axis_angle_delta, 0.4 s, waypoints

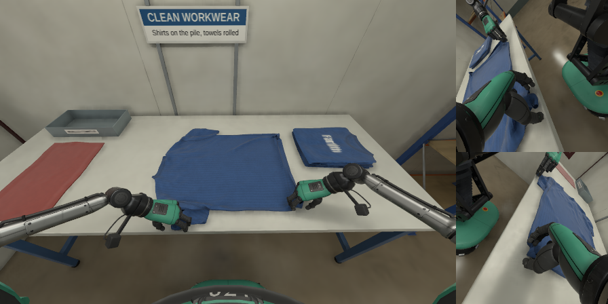R 383 -277 829, 0 -1 -100, 8 100 -1, 37, tips 15 21 124, 24 73 125, 6 73 125, -10 40 67, -22 39 60. L 308 189 826, 1 0 -100, -5 100 0, 64, tips 15 -7 124, 24 -86 126, 7 -86 125, -10 -40 66, -21 -39 59. Base. Head 0 43. Camera 98 0 1408, 71 0 -71, 0 -100 0

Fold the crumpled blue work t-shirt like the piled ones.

right position: 0.0 0.0 0.0; gripper: 3.7; thumb: 0.0 0.0 0.0; index: 0.0 0.0 0.0; middle: 0.0 0.0 0.0; ring: 0.0 0.0 0.0; little: 0.1 -0.1 -0.1
left position: 0.0 0.0 -1.5; gripper: 6.5; thumb: 0.0 0.0 0.0; index: 0.0 0.0 0.0; middle: 0.0 0.0 0.0; ring: 0.0 0.0 0.0; little: 0.0 0.0 0.0
head: -0.1 -0.1
